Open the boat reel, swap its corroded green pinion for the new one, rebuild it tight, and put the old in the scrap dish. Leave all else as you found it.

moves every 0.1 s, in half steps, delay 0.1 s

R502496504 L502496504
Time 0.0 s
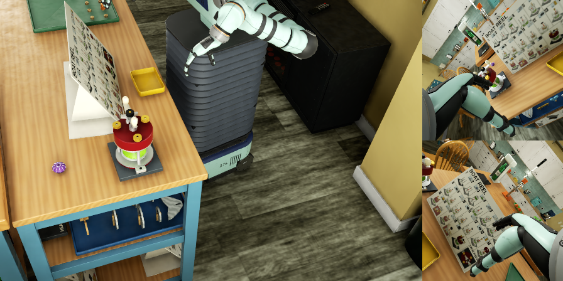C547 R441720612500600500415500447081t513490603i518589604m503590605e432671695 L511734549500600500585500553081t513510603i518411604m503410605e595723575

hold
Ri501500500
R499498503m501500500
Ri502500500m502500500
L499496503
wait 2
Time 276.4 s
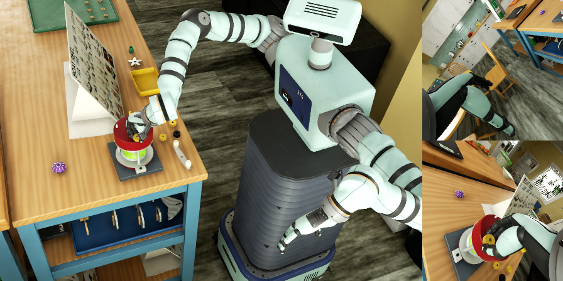C547 R467758492500600500426500567019t513525604i521556605m505558605e506691546 L571734395500600500592500540081t513510603i518411604m503410605e658724408

R504496507500410500500t500498500i500502500m500502500
R503498505500390500500i500502500m500502500
R502498504500384500500m499500500
R501498502500382500500m500499500
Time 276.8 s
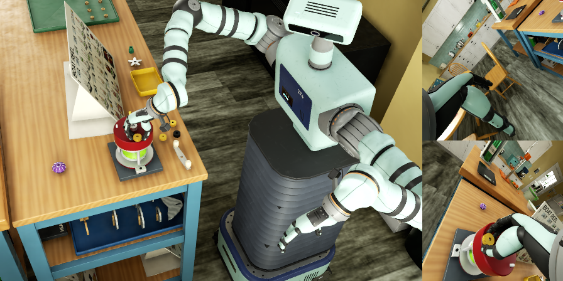C547 R468758493500600500400500496023t513523604i521559606m505559605e497695567 L571734396500600500592500540081t513510603i518411604m503410605e658724408

R501496502500382500500
R500496504499382498500t500499500
R500496504499382498500i500499500
R500496504498382501500
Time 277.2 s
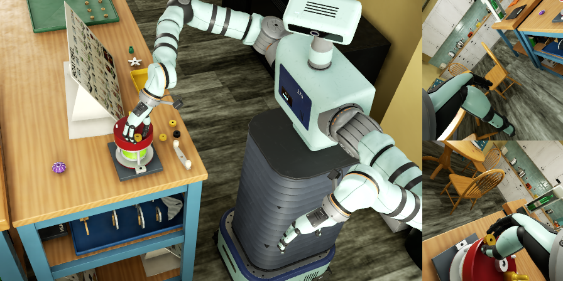C547 R468758493501600502432502426023t513523604i521559605m505559605e493704582 L571734396500600500592500540081t513510603i518411604m503410605e658724408

R497496504497382499500
R496498502497384499500i499498500m501500500
R501498502497392499500t500501500m501499500
R501498502497404499500t500509498i499495499m500495499
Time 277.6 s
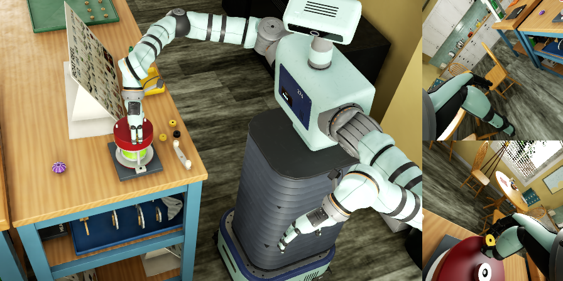C547 R467758493500600501524501403023t513523604i520557605m505559605e491719580 L571734396500600500592500540081t513510603i518411604m503410605e658724408

R503496501498436501500t499499500i500498500m500499500
Rt500501500m500499500
R504496503500496500500t500511497i499493498m500495498
Rt502523492i498489496m500490496
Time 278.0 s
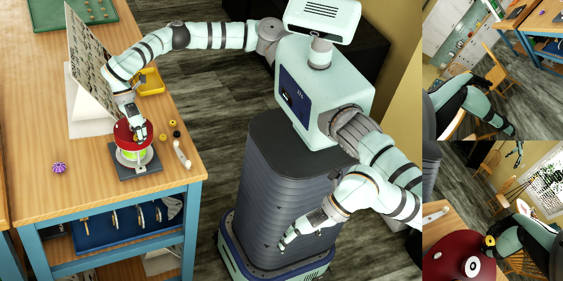C547 R467758493500600500550500413020t513524604i520555605m505557605e492721573 L571734396500600500592500540081t513510603i518411604m503410605e658724408

Rt503526490i498487496m499488495
R501496502501504502500
R501496502501532502500t503525490m499487495
R501496502500570500500t502524490m500488495e497478556
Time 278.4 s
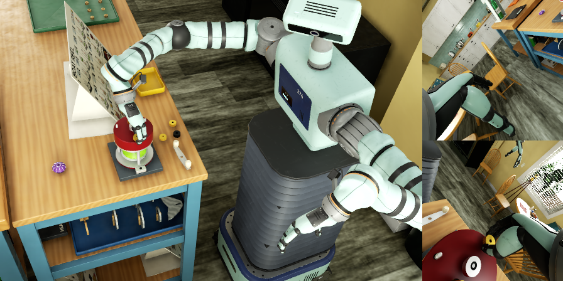C547 R467758493500600501541501409016t514526604i520554605m504555604e491721576 L571734396500600500592500540081t513510603i518411604m503410605e658724408

R502498504500596500500t501521492i499490497m501491497
R502498504500610500500t501517494i499492497m501493497
R502498504498614501500t500513496i499494498m500495498
R504498503498612501500t500509498i499496499m500496499
